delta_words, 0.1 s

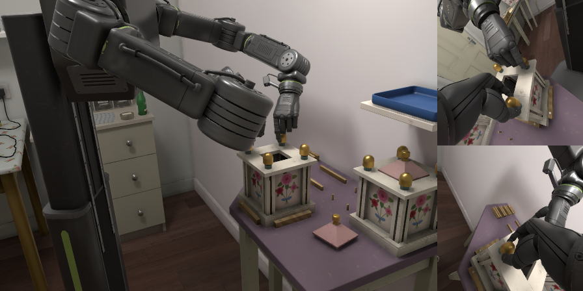R 52 377 929, -2 100 -1, 67 2 74, 10, tips 10 25 104, 13 58 105, 6 36 58, -8 33 52, -18 33 47. L 148 378 973, 0 100 1, 37 -1 93, 10, tips 15 -24 104, 14 -57 105, 6 -36 56, -8 -33 51, -18 -33 46. Base. Camera 555, -2 37 93, 100 6 0

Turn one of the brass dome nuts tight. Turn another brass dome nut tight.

R right 1 up 1 ccw 19 tipright 1 open 2t501499500i500501500m500500500r500500500l500500500 L right 1 up 1 near 1 ccw 19 open 1t498500500i500499500m500500501r500500499l501500499 B500500500
